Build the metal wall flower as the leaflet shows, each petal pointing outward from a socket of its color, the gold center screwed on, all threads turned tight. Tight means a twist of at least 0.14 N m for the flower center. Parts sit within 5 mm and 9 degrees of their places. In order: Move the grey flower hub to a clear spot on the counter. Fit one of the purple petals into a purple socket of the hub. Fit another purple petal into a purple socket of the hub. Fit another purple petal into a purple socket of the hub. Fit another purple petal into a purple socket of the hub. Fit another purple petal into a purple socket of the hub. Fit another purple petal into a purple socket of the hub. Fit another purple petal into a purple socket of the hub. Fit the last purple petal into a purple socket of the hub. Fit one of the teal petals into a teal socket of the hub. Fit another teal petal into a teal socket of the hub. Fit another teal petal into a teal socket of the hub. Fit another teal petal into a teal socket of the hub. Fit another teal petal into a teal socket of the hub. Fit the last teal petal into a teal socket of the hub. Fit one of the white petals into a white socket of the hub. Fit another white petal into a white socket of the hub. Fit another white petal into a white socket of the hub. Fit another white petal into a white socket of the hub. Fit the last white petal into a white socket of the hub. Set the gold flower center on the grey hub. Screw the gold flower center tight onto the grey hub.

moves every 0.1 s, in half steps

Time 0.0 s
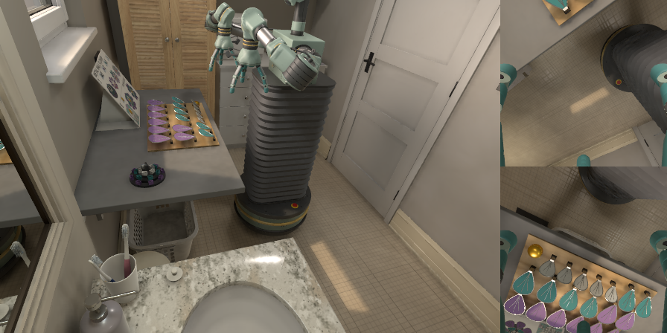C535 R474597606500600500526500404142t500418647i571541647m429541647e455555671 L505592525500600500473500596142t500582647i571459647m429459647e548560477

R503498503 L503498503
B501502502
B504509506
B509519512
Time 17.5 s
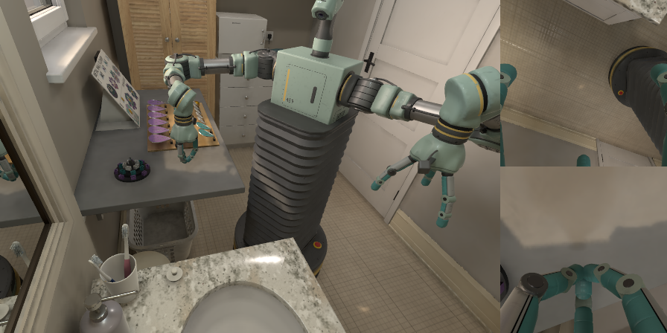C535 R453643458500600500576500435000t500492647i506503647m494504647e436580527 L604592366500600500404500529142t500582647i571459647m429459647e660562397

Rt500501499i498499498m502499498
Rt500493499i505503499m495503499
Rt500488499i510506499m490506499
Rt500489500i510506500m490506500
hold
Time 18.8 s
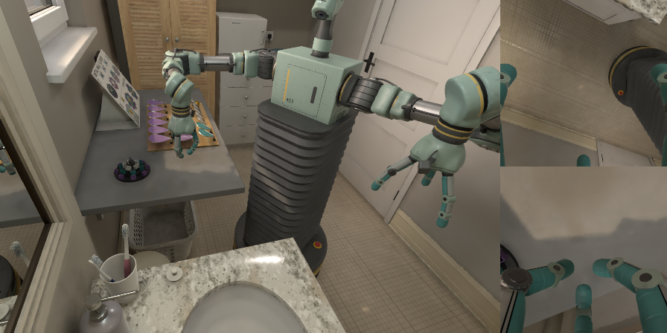C535 R451634458500600500576500435024t500480647i517510647m483510647e435575527 L604592366500600500404500529142t500582647i571459647m429459647e660562397

R398434495t500496500i504502500m496502500
R363458491
R341478490i503502500
R333494491500500500500
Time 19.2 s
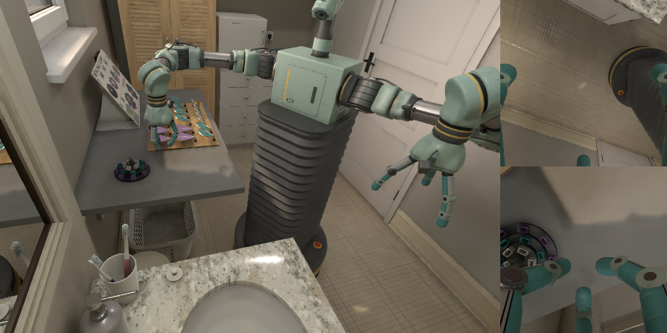C535 R430627456500600500576500435032t500476647i521512647m479512647e435569527 L604592366500600500404500529142t500582647i571459647m429459647e660562397

R336504491
R354518494
R378532494
R415546497
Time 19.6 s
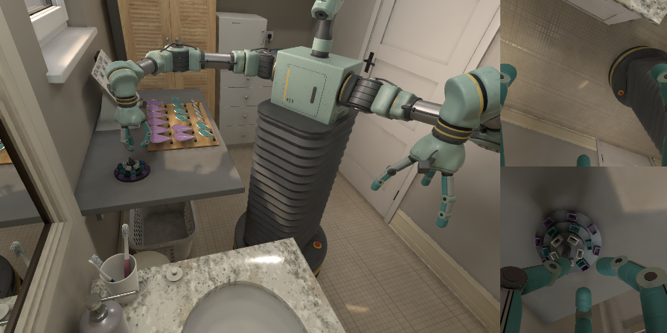C535 R408630455501600500576499435032t500476647i521512647m479512647e437569521 L603592366500600500404500529142t500582647i571459647m429459647e660562397

R446552499
R474542501
hold
hold
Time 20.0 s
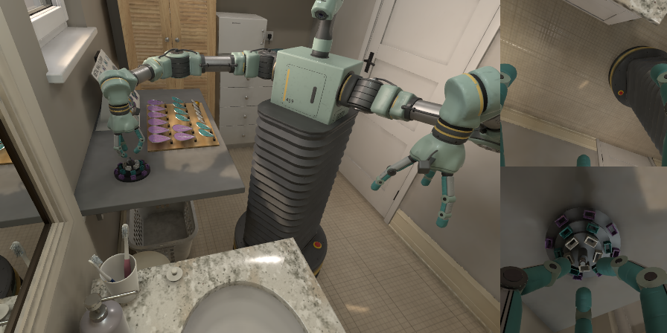C535 R403636455500600500576500435032t500476647i521512647m479512647e438573516 L603592366500600500404500529142t500582647i571459647m429459647e660562397

hold
R503498503500500500500
hold
R501500504
R500514503
R500528503t500504500i496498500m504498500
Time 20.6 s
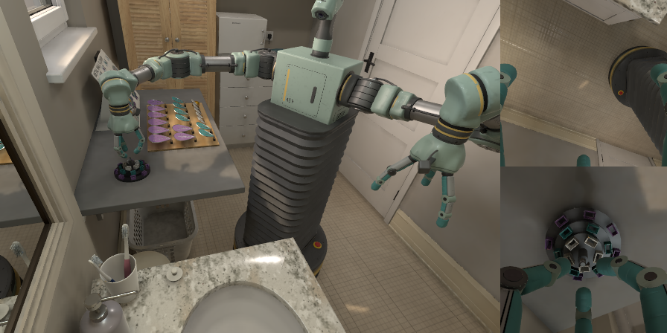C535 R403637455500600500576500435032t500476647i521512647m479512647e438573516 L604592366500600500404500529142t500582647i571459647m429459647e660562397

R500538503t500505500i495497500
R501538502t500505500i495497500m504498500
R503534503t500502499i496498498m503498499
R503528503t500509496i489494494m511494495
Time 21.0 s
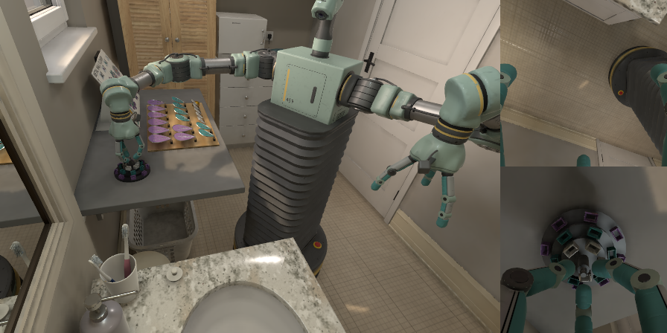C535 R403643455500600500576500435022t500481646i516509647m483510646e438577516 L604592366500600500404500529142t500582647i571459647m429459647e660562397

R501520504t500502499i497498499m503498499
R500516503t500506498i493496497m507496497
Rt500507497i491495495m508495495
Rt500503499i496498498m503498498
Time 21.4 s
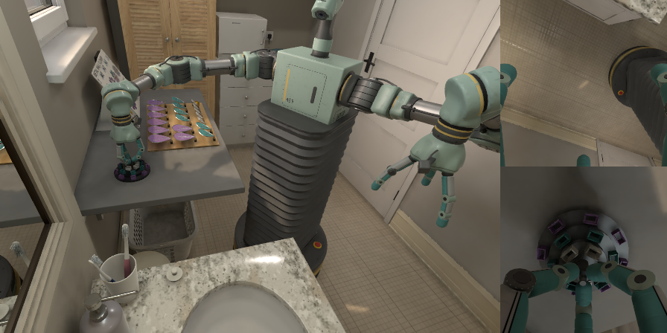C535 R403646455500600500576500435009t500486644i510506644m489506644e438579516 L604592366500600500404500529142t500582647i571459647m429459647e660562397

Rm502499499
Rt500504498i494497497m505497498
Rt500505498i492496497m506497497
Rt500506498i491495496m507496497
Rt500507497i490495495m508496496
Ri489495494m508495495
Rt500508496i488494494m509495495
Rt500509495i488494493m510494494
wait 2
R500500503
R501496504
R504488505
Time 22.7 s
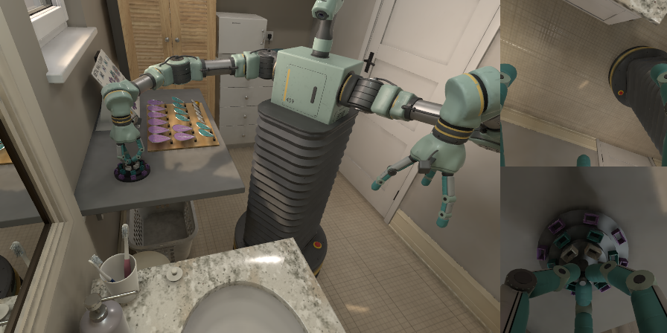C535 R403646455500600500576500435008t500487644i510505644m490506643e438579515 L604592366500600500404500529142t500582647i571459647m429459647e660562397

R511480504t500508496i489494494m508495495
R528478505t500503499i495498498m502499499
R548480506m502499499
R570482508t500504498i496498498m506498497
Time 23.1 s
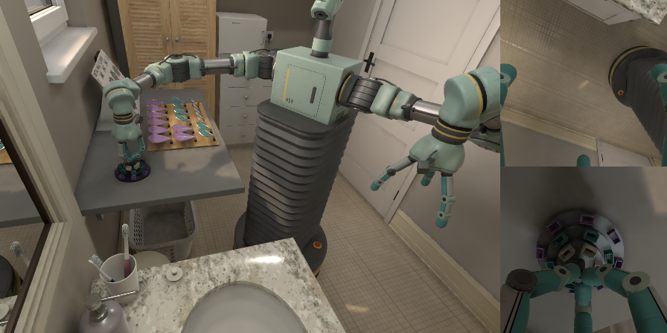C535 R405644455500600500576500435004t500487645i505503642m491505643e437577518 L603592366500600500404500529142t500582647i571459647m429459647e660562397

R587488509t500507497i496498498m507496497
R601492510t500505498i495497498m507496497
R613496511t500505498i494496497m508496496
R621498512t500498504i503502505m498502504
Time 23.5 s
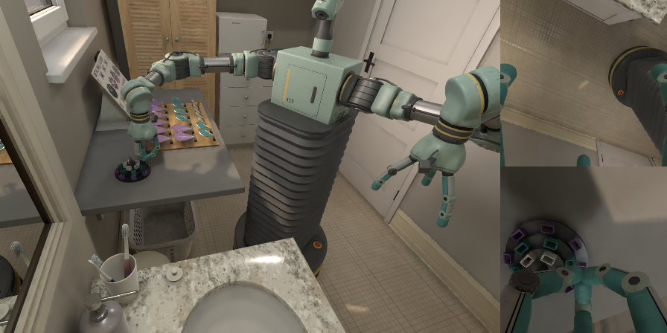C535 R420642456500600500576500435000t500491643i505502642m493503643e436577525 L604592366500600500404500529142t500582647i571459647m429459647e660562397

R625498513
R628498514t500500502i501502503m500501503
R611496512t500504500i497499501m503499501
R576496508t500505500i496498500m504498500
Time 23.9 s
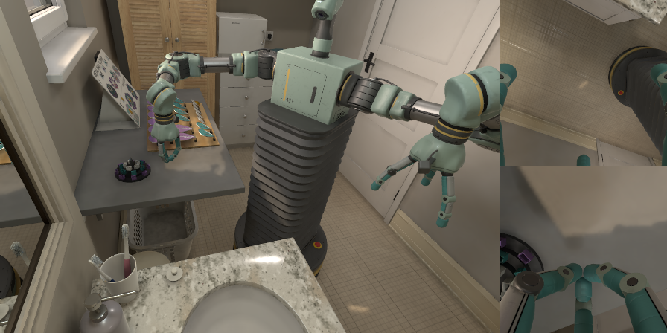C535 R439642457500600500576500435002t500490646i507504646m492505647e435578528 L604592366500600500404500529142t500582647i571459647m429459647e660562397

Rt500505500m505497500
R514498504t500504498i495497497m506497497
Rt500505497i493496496m507496496
hold
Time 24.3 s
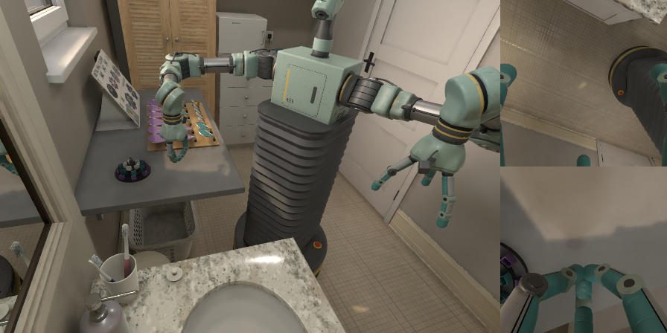C535 R444642458500600500576500435000t500492647i506504647m493504647e435578527 L604592366500600500404500529142t500582647i571459647m429459647e660562397

Rt500505498
Rt500504498i494496497
Rt500499499i499499498m501500498
Rt500492499i507504499m493504499
Rt500488500i511506500m490506500
hold
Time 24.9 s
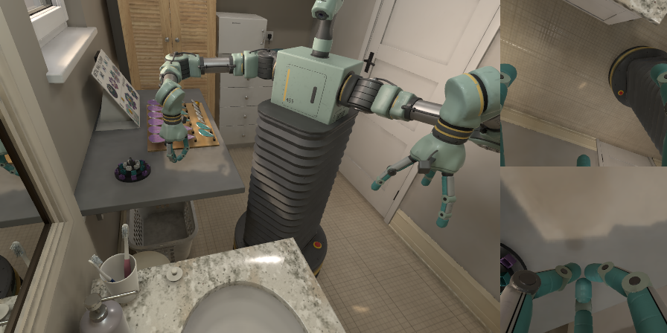C535 R444642458500600500576500435011t500486646i511506646m489506646e435578527 L604592366500600500404500529142t500582647i571459647m429459647e660562397

hold
Ri503502500
hold
R500492503
